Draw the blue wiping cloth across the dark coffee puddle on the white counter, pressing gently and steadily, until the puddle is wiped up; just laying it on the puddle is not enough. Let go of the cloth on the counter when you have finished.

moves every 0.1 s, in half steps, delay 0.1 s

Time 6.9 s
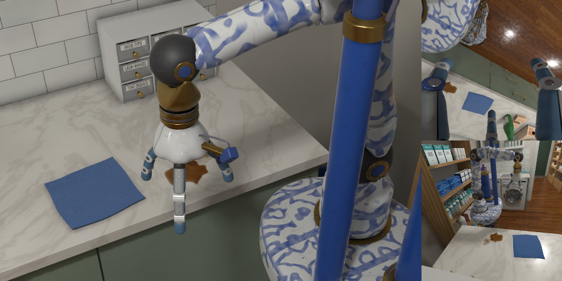C538 R484668433500600501410500456142t500418647i571541647m429541647e559597465

hold
R492504512t500506500i495497500m505497500
R475512529t500512500i490494500m510494500
R458522551t500511500i490494500m510494500
R445528567t500509499i491495499m509495499
R437532574t500506500i497498500m503498500
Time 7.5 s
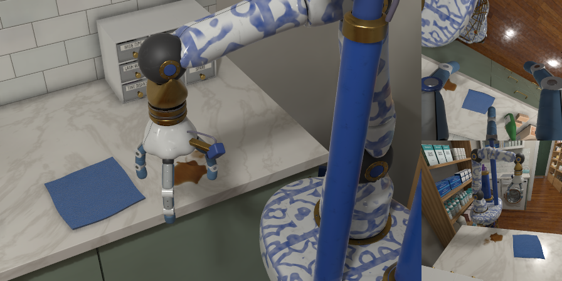C538 R476672442501600500410501456120t500431647i559534647m441534647e554598465

R436532577t500505500i496498500m504498500
R436534577t500497501i495497501m505497501
R436534577t500505502i483491501m517491501
R437536574t500501500i499500500m501500500
R437538574t500506500i495497500m505497500
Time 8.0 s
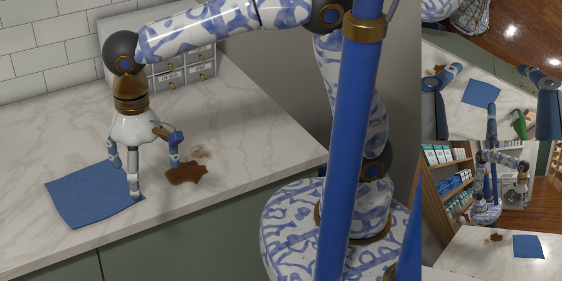C538 R459681462501600500410501456099t500437648i547528648m453528648e539602466

R439542574t500500499i507504499m493504499
R439544574
R440548571
R442550570e438538518
R443554568e438542518
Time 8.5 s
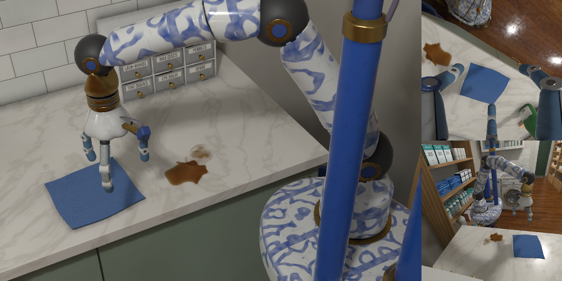C538 R444693481501600500410501456109t500437647i554531647m446531647e522611471

R444558565
R447566562499500503500
R450572558
R457572549
R468566538
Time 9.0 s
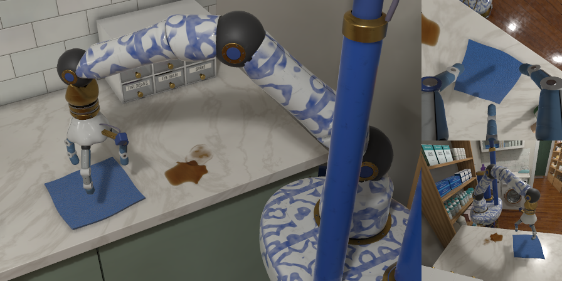C538 R431710497501600499410501456109t500437647i554532647m446532647e506625479

R478556526
R485542517
R493526509
R497510503
hold
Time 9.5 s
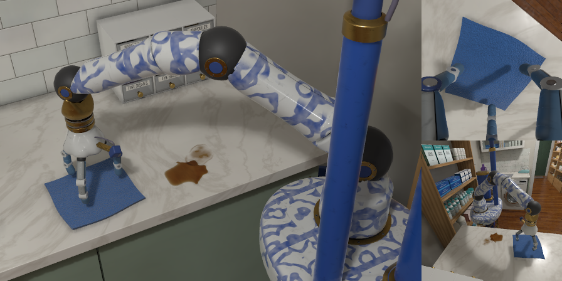C538 R427720501500600500410500456109t500437647i554532647m446532647e501631481

R499500498
hold
R500508500
R500522500
R500530500
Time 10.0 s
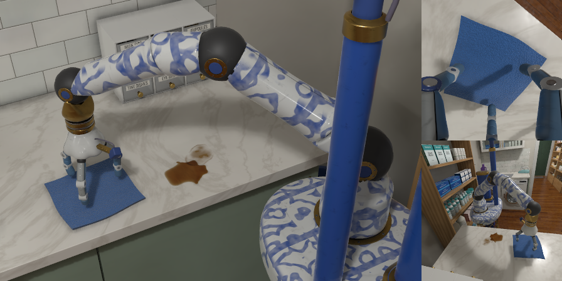C538 R427722501500600500410500456109t500437647i554532647m446532647e501632481

R500526500
R502516499
R502510499
R500506500
R500504500
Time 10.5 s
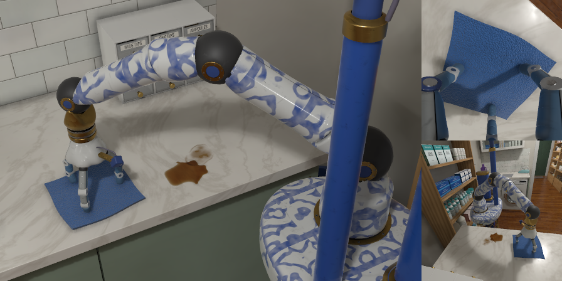C538 R427727501500600500410500456109t500437647i554532647m446532647e500633482

R505504502
R514506503
R526506507
R538504509t500500499m500499500
R547504511t500499499
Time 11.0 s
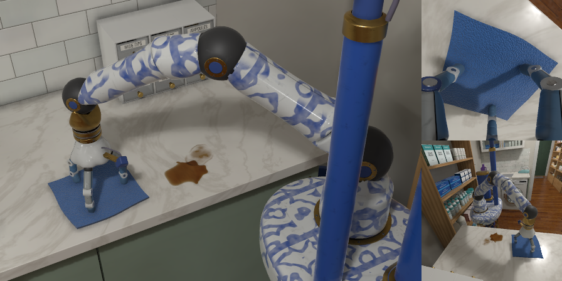C538 R431727502500600500410500456109t500438647i554532647m445533647e503629482

R557504514i501499500m500498500
R562504516
R564504516
R564504516
R564504516t500499500
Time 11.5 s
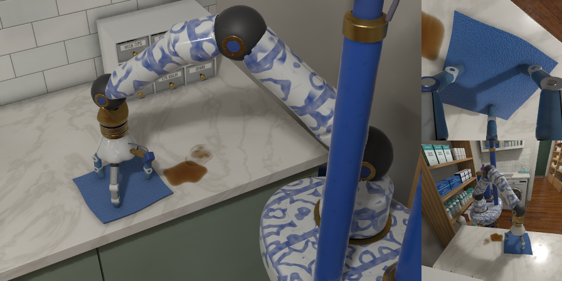C538 R446727506499600500410499456110t500438646i554532647m445532646e511620483

R564504516i501498499m500498500
R565504517
R565504517t500498501m501498500
R563504518i501499500
R564504520
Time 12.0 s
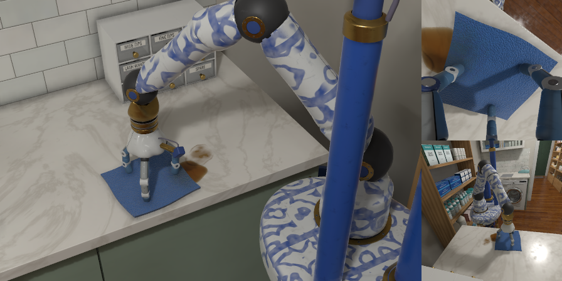C538 R462727510500600500410500455109t500438647i555531646m446531646e521613485

R563504523i500500501
R563504525500502500500t500497500
R562504525i500500501m500499501
R562504525
R560504528t500496500m500500501
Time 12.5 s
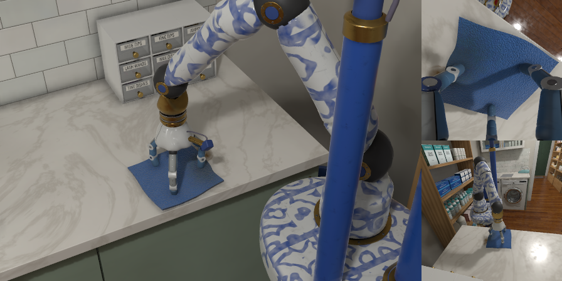C538 R477727516499600500410500456109t500438647i555532647m446531647e529608486

R560504528i499499500
R560504528
R560506528t500497499
R561504530m500499500
R559504530
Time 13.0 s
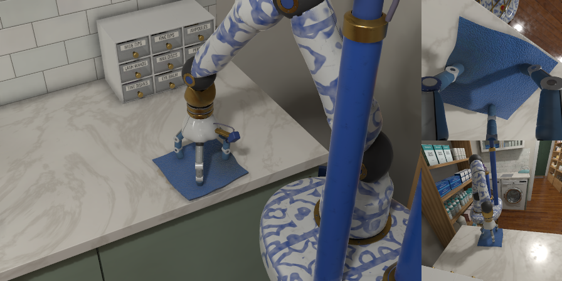C538 R491727522499600500410500456110t500437647i554531647m446532647e535605488

R559504530
R560504528m500499499
R560504528
R559504530t500498500
R559504530m500499500
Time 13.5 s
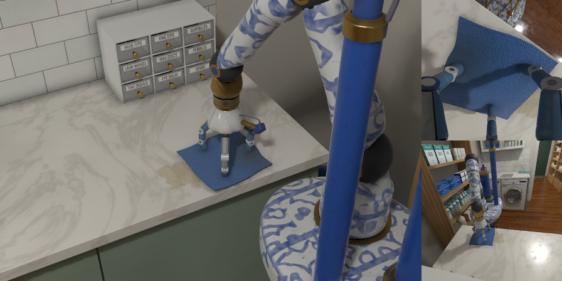C538 R507727530499600500410499456110t500436646i555532647m446531646e544603491

R556504527
R548504524t500498500
R538504520
R529504514
R521504509t500499500m500499501
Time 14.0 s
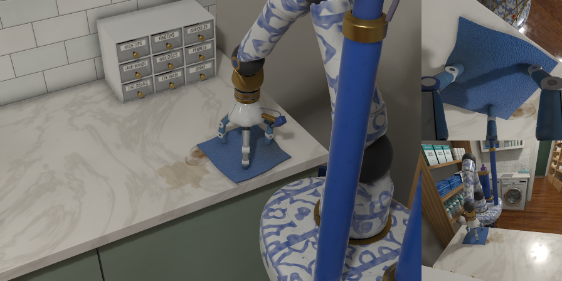C538 R517727535500600500410499456110t500437646i555532647m446531646e547602492

hold
hold
hold
R501484502t500494500i504501500m496502500
R503466501t500487500i510505500m490505500
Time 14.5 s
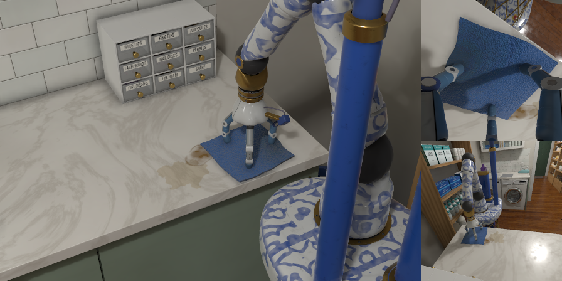C538 R519727536500600500410500456110t500437646i555532647m445532647e548602492

R502442499t500485500i514508500m486508500
R500424500t500487500i513508500m488508500
R500412500i507505500
R500416500m498501500
R500430500
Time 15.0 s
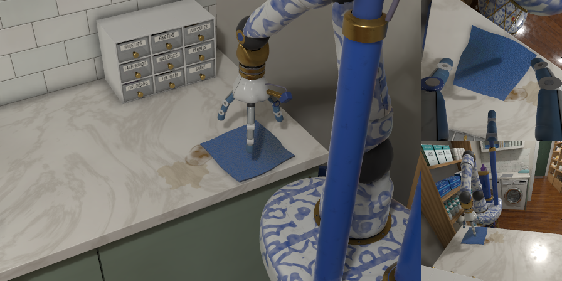C538 R519707536499600500410500456142t500417647i572541647m429541647e558598481

R498450501
R500472500t500501500
hold
hold
hold
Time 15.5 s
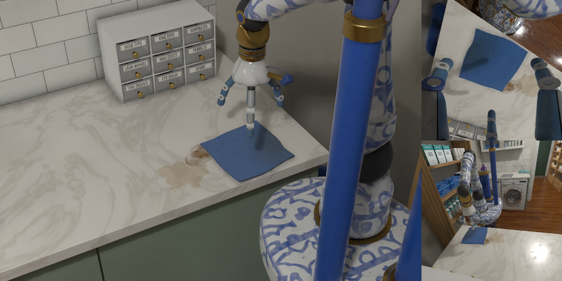C538 R519700536500600500410500456142t500418647i571541647m429541647e561597478

hold
hold
hold
hold
hold
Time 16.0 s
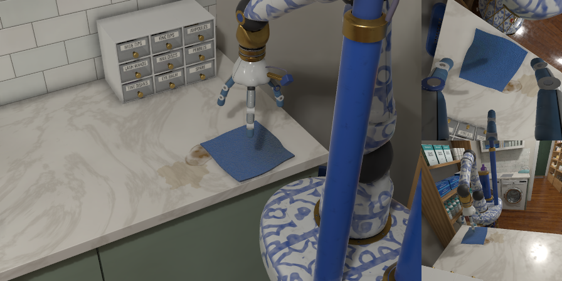C538 R519700536500600500410500456142t500418647i571541647m429541647e561597479

hold
hold
hold
hold
hold
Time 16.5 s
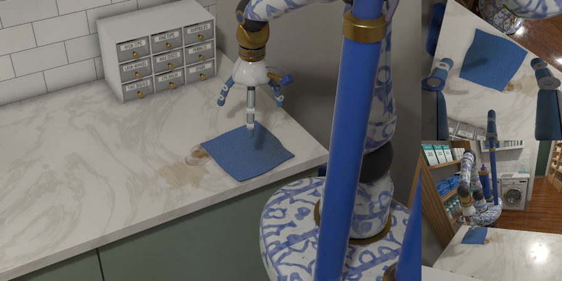C538 R519700536500600500410500456142t500418647i571541647m429541647e561597479

hold
hold
hold
hold
hold
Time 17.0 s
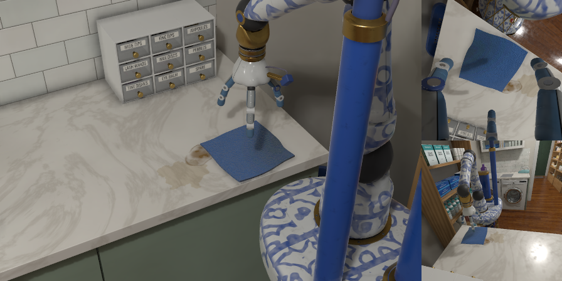C538 R519700536500600500410500456142t500418647i571541647m429541647e561597479

done
